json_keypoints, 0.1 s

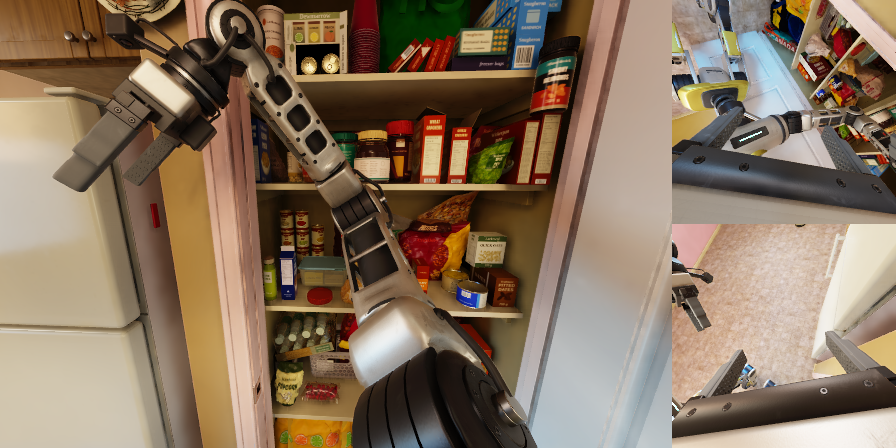R 397 -240 1312, 49 44 -75, 68 -74 1, 110. L 343 31 1187, -52 -65 -56, 26 -74 62, 110. Camera 73 -87 1310, 34 -92 -21, -94 -35 0
{"right": {"points": [337.3, -293.7, 1401.3, 352.6, -192.5, 1311.0, 440.6, -288.2, 1312.2]}, "left": {"points": [404.9, 108.7, 1254.6, 359.8, -17.2, 1227.2, 326.2, 79.4, 1147.0]}}

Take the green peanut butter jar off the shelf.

{"right": {"points": [332.0, -299.0, 1400.2, 346.1, -195.0, 1312.9, 439.6, -285.2, 1317.4]}, "left": {"points": [410.0, 96.8, 1242.1, 361.9, -30.3, 1230.0, 321.0, 59.7, 1145.6]}}
